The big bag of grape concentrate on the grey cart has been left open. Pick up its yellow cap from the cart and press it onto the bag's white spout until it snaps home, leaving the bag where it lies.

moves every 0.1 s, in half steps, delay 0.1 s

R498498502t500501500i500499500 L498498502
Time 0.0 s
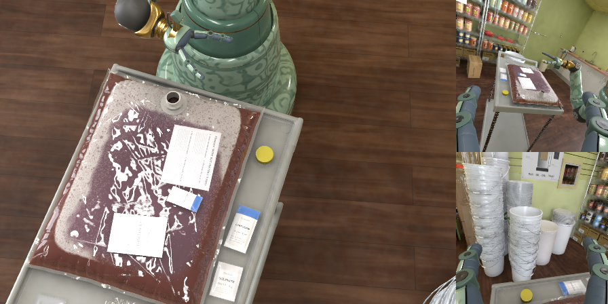C567 R494753400586507449450485415083t500451596i500549597e451797464 L574735476442507419421468553083t500550596i500451597e585781549

R504506499503500504500t500509500i500488500
R515518491506500511500t500512500
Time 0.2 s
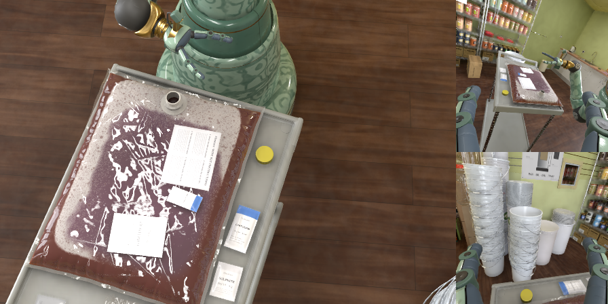C567 R494753400586508449450485415083t500451597i500548597e451797464 L574735476442507419421468553083t500550596i500451597e585781549

R524530485512500520500t500511499i500490499
R531540480517498525500t500508499i500490499
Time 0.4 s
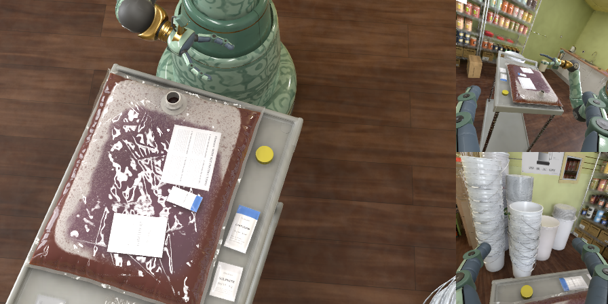C567 R496756398585514449451485414067t500460597i500538597e450796463 L574735476442507419421468553083t500550596i500451597e585781549

R534544477520498529500t500507500i500496500
R534546477520500531500t500506500i500495500
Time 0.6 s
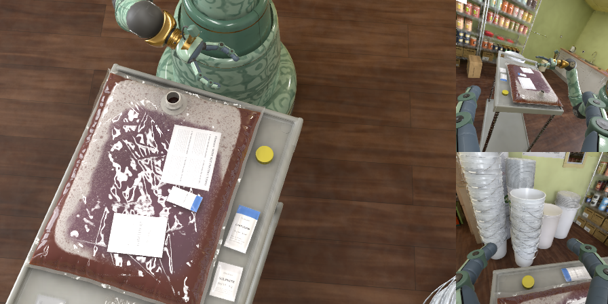C567 R500761396583526451453486413057t500465596i500533597e449795460 L574735476442507419421468553083t500550596i500451597e585781549

R534548477518500531500t500500501i500491500
R534548477518498529500t500511500i500474495
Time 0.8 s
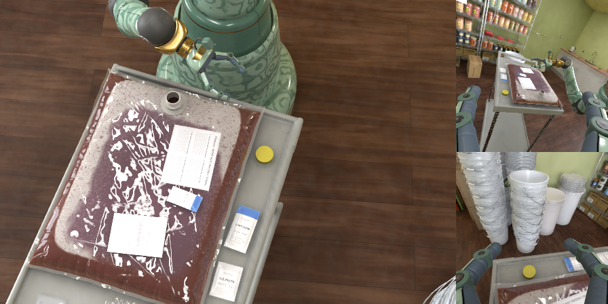C567 R504767393580539454455488412052t500469596i500532597e447792456 L574735476442507419421468553083t500550596i500451597e585781549

R533550479520498529500t500501500i500499500
R531550480520500529500t500503499i500499500
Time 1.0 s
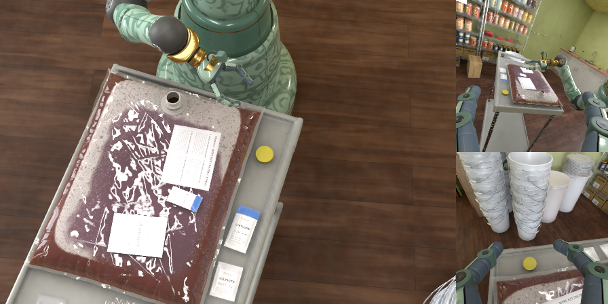C567 R507772390575550457457489410035t500473597i500518595e447789451 L574735476442507419421468553083t500550596i500451597e585781549

R531552482518500529500t500496500i500513502
R529552482518498529500t500498500
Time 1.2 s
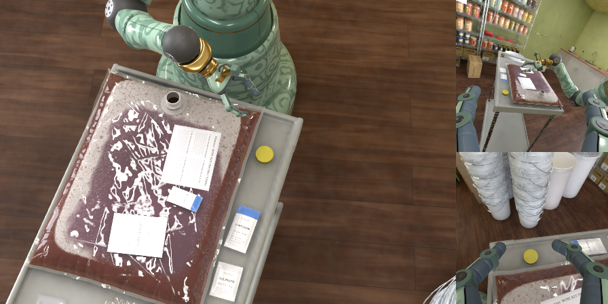C567 R511778388569561462458491410040t500472596i500523596e447787447 L574735476442507419421468553083t500550596i500451597e585781549

R525554483520498529500i500506500
R524556485520500529500
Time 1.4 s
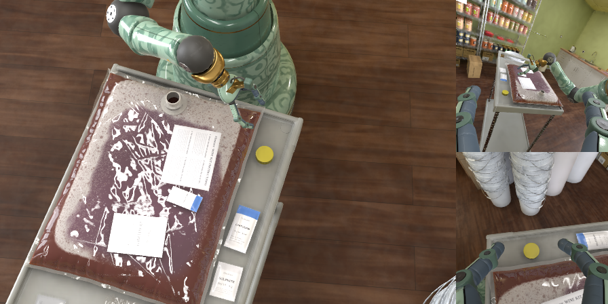C567 R514785386562571467459493409047t500470597i500528597e449784442 L574735476442507419421468553083t500550596i500451597e585781549

R522558487520500529500
R518560490518498529500
